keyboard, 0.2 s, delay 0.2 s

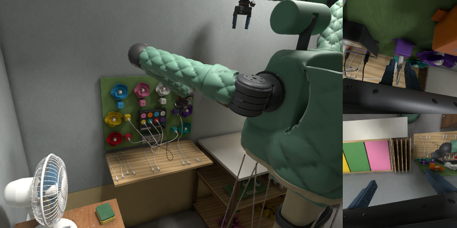R 447 23 1576, 0 100 0, -83 0 -56, 110. L 82 618 1527, -24 83 50, 91 0 42, 22. Base. Camera 906, 2 38 92, 100 -5 0

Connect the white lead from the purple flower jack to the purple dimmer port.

R> a1 L> d13 r6 s25 k2 q6 l1
